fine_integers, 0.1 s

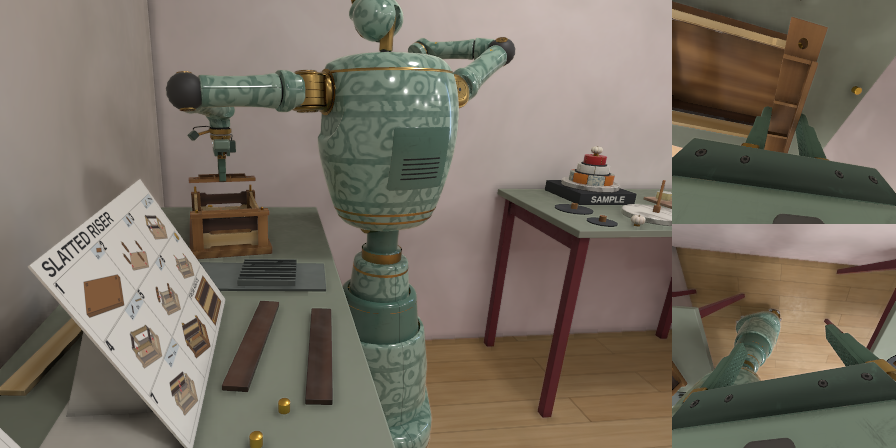R 361 -343 372, 0 -1 -100, -1 -100 1, 110. L 321 420 163, 0 0 -100, 99 -15 0, 34. Base. Camera -1149 740 485, 85 -43 -31, -44 -90 4
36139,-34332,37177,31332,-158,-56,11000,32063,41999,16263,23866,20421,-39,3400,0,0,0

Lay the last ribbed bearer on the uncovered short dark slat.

36137,-34342,37173,31332,-158,-57,11000,31991,41993,14937,23853,20413,-41,0,0,-1,-4
